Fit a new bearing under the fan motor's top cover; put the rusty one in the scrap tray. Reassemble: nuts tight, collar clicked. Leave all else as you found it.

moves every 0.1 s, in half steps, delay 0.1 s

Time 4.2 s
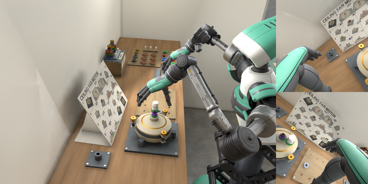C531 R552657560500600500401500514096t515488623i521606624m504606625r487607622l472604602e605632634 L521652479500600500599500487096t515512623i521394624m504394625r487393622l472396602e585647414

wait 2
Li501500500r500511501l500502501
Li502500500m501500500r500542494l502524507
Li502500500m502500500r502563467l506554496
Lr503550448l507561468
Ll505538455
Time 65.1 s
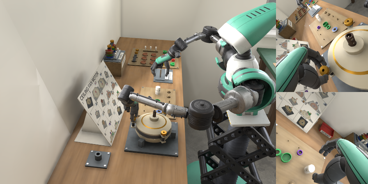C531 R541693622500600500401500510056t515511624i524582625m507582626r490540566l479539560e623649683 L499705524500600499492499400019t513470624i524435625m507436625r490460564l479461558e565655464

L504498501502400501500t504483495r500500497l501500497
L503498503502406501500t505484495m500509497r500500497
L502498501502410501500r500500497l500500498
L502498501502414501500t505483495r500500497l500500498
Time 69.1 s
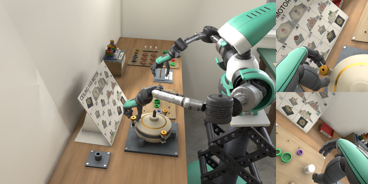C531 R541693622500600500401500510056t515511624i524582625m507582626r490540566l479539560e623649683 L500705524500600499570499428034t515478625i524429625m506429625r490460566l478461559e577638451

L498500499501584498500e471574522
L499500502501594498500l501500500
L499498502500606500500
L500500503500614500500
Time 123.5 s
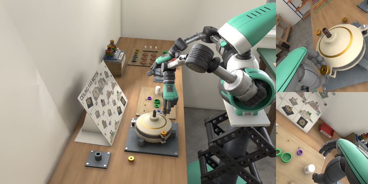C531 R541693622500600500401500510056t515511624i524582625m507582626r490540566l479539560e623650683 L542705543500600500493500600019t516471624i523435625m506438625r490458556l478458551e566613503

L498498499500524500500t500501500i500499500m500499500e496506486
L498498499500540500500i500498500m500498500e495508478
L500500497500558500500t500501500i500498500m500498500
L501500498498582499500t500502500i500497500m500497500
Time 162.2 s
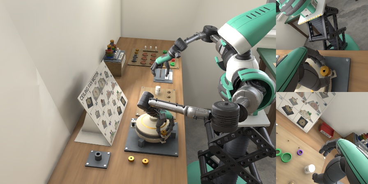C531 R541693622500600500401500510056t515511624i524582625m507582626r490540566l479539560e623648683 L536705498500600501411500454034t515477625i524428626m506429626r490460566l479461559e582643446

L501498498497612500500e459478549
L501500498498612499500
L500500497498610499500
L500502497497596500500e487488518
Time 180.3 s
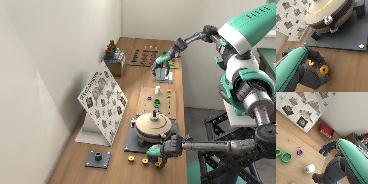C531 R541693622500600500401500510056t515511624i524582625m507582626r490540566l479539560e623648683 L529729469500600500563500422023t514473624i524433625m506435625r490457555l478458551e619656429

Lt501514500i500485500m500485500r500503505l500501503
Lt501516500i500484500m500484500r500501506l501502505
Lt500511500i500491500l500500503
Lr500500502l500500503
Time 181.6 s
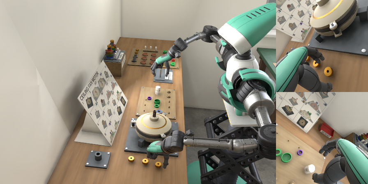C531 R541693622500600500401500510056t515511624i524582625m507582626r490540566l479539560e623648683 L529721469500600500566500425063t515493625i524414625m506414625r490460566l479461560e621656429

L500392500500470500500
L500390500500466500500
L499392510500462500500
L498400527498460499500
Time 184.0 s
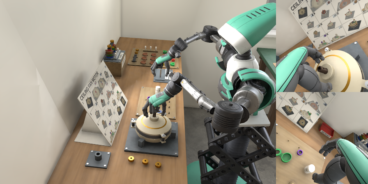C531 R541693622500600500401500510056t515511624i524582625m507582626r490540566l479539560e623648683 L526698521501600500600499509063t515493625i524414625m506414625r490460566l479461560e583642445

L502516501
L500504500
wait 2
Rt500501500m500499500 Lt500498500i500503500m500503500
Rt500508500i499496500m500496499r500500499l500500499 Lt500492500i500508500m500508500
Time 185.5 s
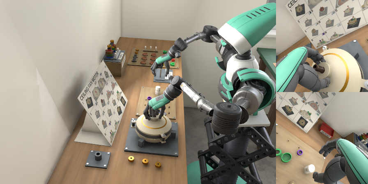C531 R541693622500600500401500510052t515514624i524580625m507580625r490540567l478539560e623648683 L526701521500600500600500509038t515480624i524427625m506426625r490460564l479461558e583644445

Lr500500497
Ll500500498
L502492501t503472492i498516496m499516495r500500497l500500498
L502484501t502475493i498514497m499514496l500500498
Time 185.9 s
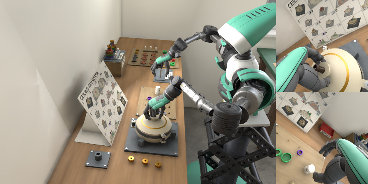C531 R541693622500600500401500510052t515514624i524580625m507580625r490540566l478539560e623648683 L526701521500600500600500509038t515480624i524427625m506427625r490460561l479460555e583644445

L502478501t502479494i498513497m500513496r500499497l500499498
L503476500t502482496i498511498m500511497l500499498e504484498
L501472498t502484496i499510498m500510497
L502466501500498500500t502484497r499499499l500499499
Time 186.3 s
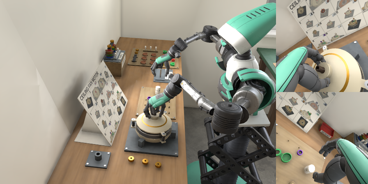C531 R541693622500600500401500510052t515514624i524580625m507580625r490540566l478539560e623648683 L526698521500600500600500509038t515480624i524427626m506426626r490459558l479459552e583642445

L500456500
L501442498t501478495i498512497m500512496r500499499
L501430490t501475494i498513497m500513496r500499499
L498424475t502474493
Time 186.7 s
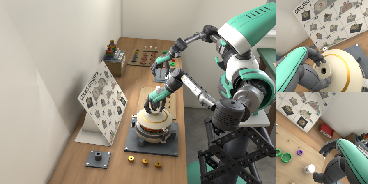C531 R541693622500600500401500510052t515514624i524580625m507580625r490540566l478539560e623648683 L526689521500600500599500510038t516481624i525427625m506427625r490458557l478459551e584639445

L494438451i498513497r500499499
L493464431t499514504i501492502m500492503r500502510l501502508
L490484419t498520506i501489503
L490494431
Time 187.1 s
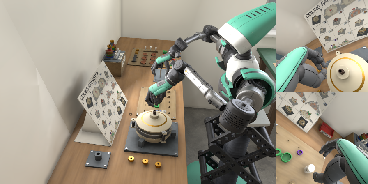C531 R541693622500600500401500510052t515514624i524580625m507580625r490540566l478539560e623648683 L525677512500600500599500510008t517460620i523438623m506437623r490458558l479459553e591639440

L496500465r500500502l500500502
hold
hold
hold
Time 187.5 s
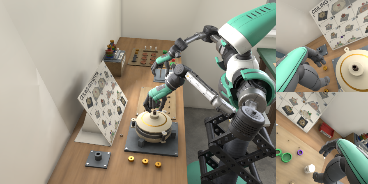C531 R541693622500600500401500510052t515514624i524580625m507580625r490540566l478539560e623648683 L524676503500600501599500510033t515477624i524429626m506428626r490460566l479461559e597642436

hold
Lt501500500i500498500
L501498498t521495500i501489501m501493502r500500502
Lt543472490i502460494m500473504r499497524l500502508
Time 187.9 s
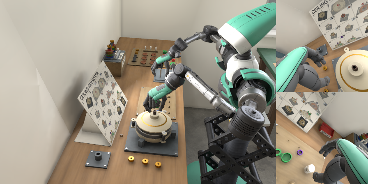C531 R541693622500600500401500510052t515514624i524580625m507580625r490540566l478539560e623648683 L524676503500600500599500510034t515477624i524428626m506428626r490460566l479461559e597642436

Lt549451474i503442482m499442493r495464552l495489534
L500500500t530438459i501450477m498431476r493411539l486450543
Lt496443458i500470479r494406508l478423520
Lt485463472i500486487m499482487r497434480l485433494
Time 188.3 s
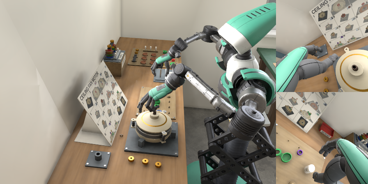C531 R541693622500600500401500510052t515514624i524580625m507580625r490540566l478539560e623648683 L524676503500600500599500510045t571432601i527372611m505371621r485423620l474448596e597642436

Lt491485487i500497498m500494494r500484491l493471488
Lt499502502i496513512m499509507r500501500l498492493
Lt498518512i491545527m499555519r501529514l501510506
Lt487532515i492574524m500595497r504575505l509544511
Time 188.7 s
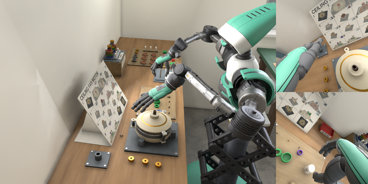C531 R541693622500600500401500510052t515514624i524580625m507580625r490540566l478539560e623648683 L524676503500600500599500510025t559398575i525363604m504352607r483364606l458385592e597642436

Lt475542506i496573511m502588463r507589468l518572488
Lt468541494i499544500m503547452r506563452l516561463
Lt479528494i499517497r503521458l515528462
Lt489513496i500504499m500502490l505505481
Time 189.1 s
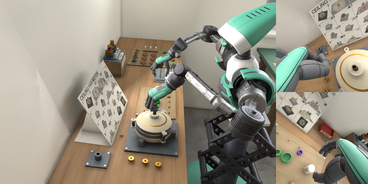C531 R541693622500600500401500510052t515514624i524580625m507580625r490540566l478539560e623648683 L524676503500600500599500510000t534440586i517444627m506455586r489458584l474457583e597642436

Lt496504499i500503499m500500496r500500493l501501494
L504504498t497503498i501505498m500500498r500500498l500500495
L519522493
L532540487i500503499
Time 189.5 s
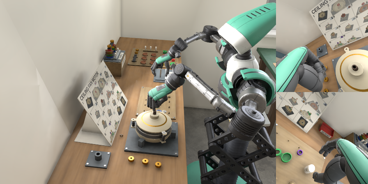C531 R541693622500600500401500510052t515514624i524580625m507580625r490540566l478539560e623648683 L525676503500600500599500510000t523455582i517450625m506456575r490460566l478462562e597642436

L540552484i500501500
L543556484
L537560487
L526562491
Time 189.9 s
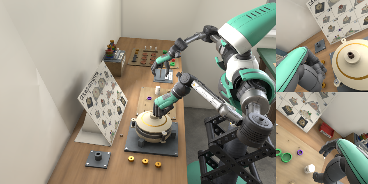C531 R541693622500600500401500510052t515514624i524580625m507580625r490540566l478539560e623648683 L532687500500600500599500510000t521456580i517452624m506456575r490460566l478461560e606648432

L515560494
L504548498
L500526500
hold
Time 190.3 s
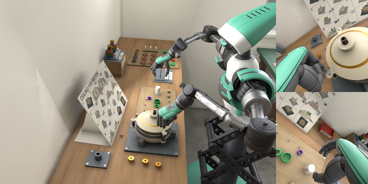C531 R541693622500600500401500510052t515514624i524580625m507580625r490540566l478539560e623648683 L536699498500600500599500510000t521456580i517452624m506456575r490460566l478461560e610651431

hold
L501506498
L503514497
L503518497
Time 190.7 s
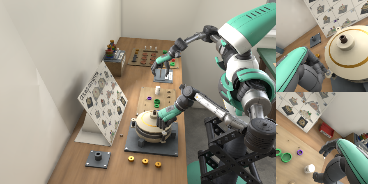C531 R541693622500600500401500510052t515514624i524580625m507580625r490540566l478539560e623648683 L536701498500600500599500510000t521456580i517452624m506456575r490460566l478461560e610651431

L501516498
L500510500
hold
Li500502500
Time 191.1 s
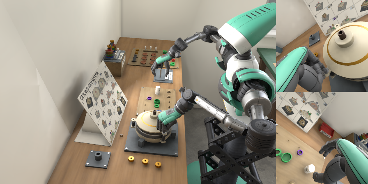C531 R541693622500600500401500510052t515514624i524580625m507580625r490540566l478539560e623648683 L536704498500600500599500510000t521456580i517452624m506456575r490460566l478461560e611652431

hold
Li500501500
Li500498501
hold
L502500501
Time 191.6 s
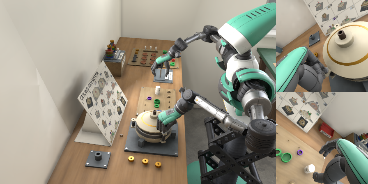C531 R541693622500600500401500510052t515514624i524580625m507580625r490540566l478539560e623648683 L536704498500600500599500510000t521456580i517453624m506456575r490460566l478461560e611652431

L502502501
hold
hold
Li499499500
hold
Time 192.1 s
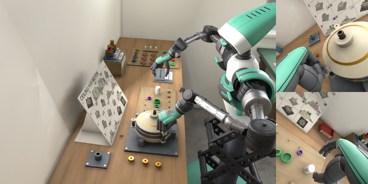C531 R541693622500600500401500510052t515514624i524580625m507580625r490540566l478539560e623648683 L537704498500600500599500510000t521456580i518453624m506456575r490460566l478461560e611652431

Li499498501
hold
hold
Li499497501
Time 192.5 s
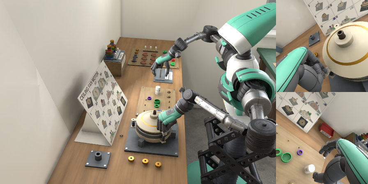C531 R541693622500600500401500510052t515514624i524580625m507580625r490540566l478539560e623648683 L537704498500600500599500510000t521456580i517453624m506456575r490460566l478461560e610652431

Li499498501
L501502498
Li499498501
L503502497
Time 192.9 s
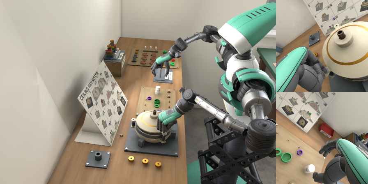C531 R541693622500600500401500510052t515514624i524580625m507580625r490540566l478539560e623648683 L537704498500600500599500510000t521456580i517453624m506456575r490460566l478461560e611652431

L504502495
L504500498
L504500498i499497501
hold
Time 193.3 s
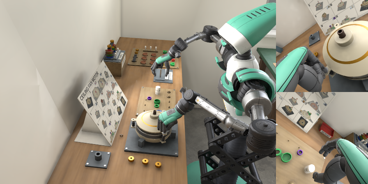C531 R541693622500600500401500510052t515514624i524580625m507580625r490540566l478539560e623648683 L537704498500600500599500510000t521456580i517453624m506456575r490460566l478461560e611652430

L501502498
hold
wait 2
L503502500
Li500499500
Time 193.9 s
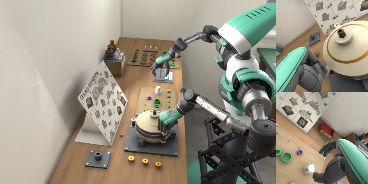C531 R541693622500600500401500510052t515514624i524580625m507580625r490540566l478539560e623648683 L538704497500600500599500510000t521456580i517451625m506456575r490460566l478461560e612652430

L504502498
L504500498
L503500500i499497501
Li499496501
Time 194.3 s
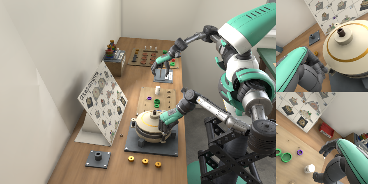C531 R541693622500600500401500510052t515514624i524580625m507580625r490540566l478539560e623648683 L538704497500600500599500510000t521456580i517451625m506456575r490460566l478461560e613652430

Li499497501
hold
Li499497501
Li500499500
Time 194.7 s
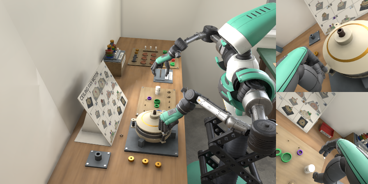C531 R541693622500600500401500510052t515514624i524580625m507580625r490540566l478539560e623648683 L539704497500600500599500510000t521456580i517449625m506456575r490460566l478461560e613652430

Li500501500
L497502500
L496502499i500502500
L496502499i500504499
L497500500
Li500502499
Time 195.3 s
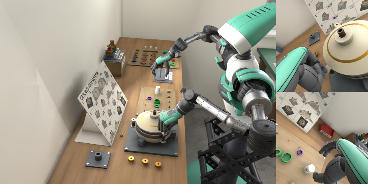C531 R541693622500600500401500510052t515514624i524580625m507580625r490540566l478539560e623648683 L538704497500600500599500510000t521456580i517452624m506456575r490460566l478461560e612652430

L500494500
L500486500i500499501
L500478500
L500474500i500498501
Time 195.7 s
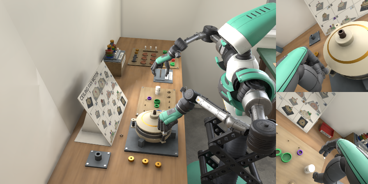C531 R541693622500600500401500510052t515514624i524580625m507580625r490540566l478539560e623648683 L538703497500600500599500510000t521456580i517454624m506456575r490460566l478461560e612652430

L500474500
L500484500
hold
hold
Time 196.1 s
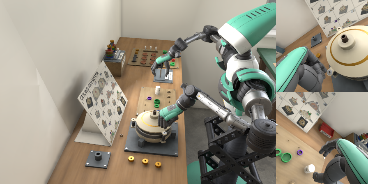C531 R541693622500600500401500510052t515514624i524580625m507580625r490540566l478539560e623648683 L538698497500600500599500510000t521456580i518452625m506456575r490460566l478461560e612651430

L500480503500502500500
L503460513500504500500
L505464538500506500500
L506482565500508500500
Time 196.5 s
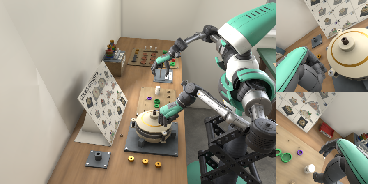C531 R541693622500600500401500510052t515514624i524580625m507580625r490540566l478539560e623648683 L538694498500600500600500509000t521456580i517452625m506456575r490460566l478461560e611651430

L507494579500510500500
L507498582500510500500
L507500582500510500500e425474536
L507500579500510500500
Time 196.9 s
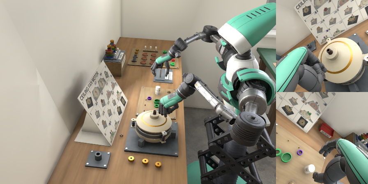C531 R541693622500600500401500510052t515514624i524580625m507580625r490540566l478539560e623648683 L539692514500600500600500502000t521456580i517452625m506456575r490460566l478461560e597647436

L507500579500512500500
L508502580500512500500
L505508578502510501500
L505516569502508501500e447492554
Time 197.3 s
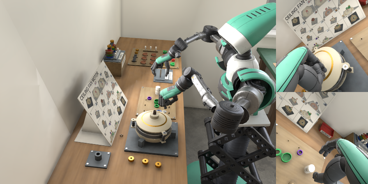C531 R541693622500600500401500510052t515514624i524580625m507580625r490540566l478539560e623648683 L540692531500600499600500494000t521456580i517452625m506456575r490460566l478461560e581642446

L505528544500506500500e466498534
L503534515500504500500
L502524501
L501508498
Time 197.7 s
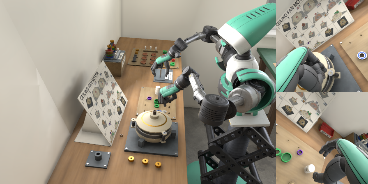C531 R541694622500600500401500510052t515514624i524580625m507580625r490540566l478539560e623649683 L541698541500600499599500489000t521456580i517452625m506456575r490460566l478461560e573642454

hold
hold
L502508501
L504518501
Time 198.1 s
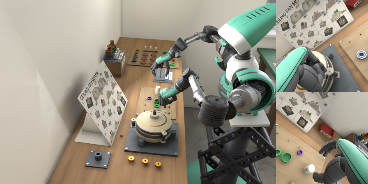C531 R541693622500600500401500510052t515514624i524580625m507580625r490540566l478539560e623649683 L541699541500600499599500489000t521456580i517452625m506456575r490460566l478461560e573643454

L504522501
L503518500
L502510501
hold
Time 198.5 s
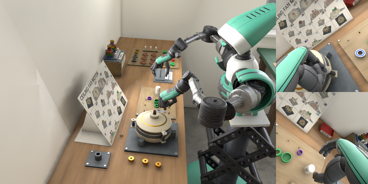C531 R541693622500600500401500510052t515514624i524580625m507580625r490540566l478539560e623649683 L541703542500600499599500489000t521456580i517452625m506456575r490460566l478461560e572645454

L500500500
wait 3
L501500498
L500502500
L500502500
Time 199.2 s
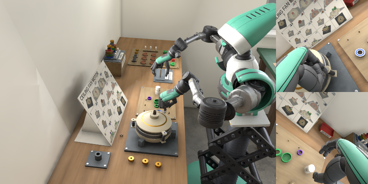C531 R541693622500600500401500510052t515514624i524580625m507580625r490540566l478539560e623649683 L542703541500600499599500489000t521456580i517452625m506456575r490460566l478461560e572645454

L500502500
hold
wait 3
L499502502
L499500504i499500500
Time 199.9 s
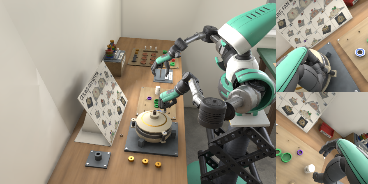C531 R541693622500600500401500510052t515514624i524580625m507580625r490540566l478539560e623649683 L541704542500600499599500489000t521456580i518452625m506456575r490460566l478461560e572645454

L499500504
L497502503
L497502503
L499500502
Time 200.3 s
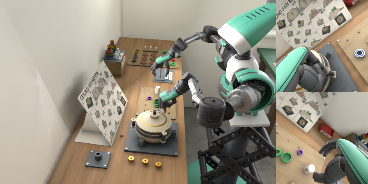C531 R541693622500600500401500510052t515514624i524580625m507580625r490540566l478539560e623649683 L541704542500600499599500489000t521456580i517453624m506456575r490460566l478461560e572645455

hold
hold
hold
hold
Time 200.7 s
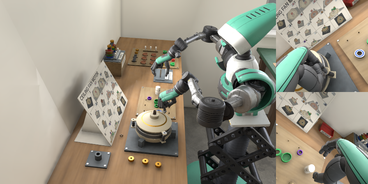C531 R541693622500600500401500510052t515514624i524580625m507580625r490540566l478539560e623649683 L541704543500600499599500489000t521456580i517452625m506456575r490460566l478461560e571645455

hold
L500500500
hold
hold
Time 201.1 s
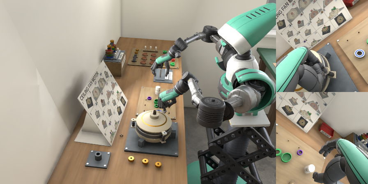C531 R541693622500600500401500510052t515514624i524580625m507580625r490540566l478539560e623649683 L541704543500600499599500489000t521456580i517452625m506456575r490460566l478461560e571645455

hold
hold
L500496500
L500492500
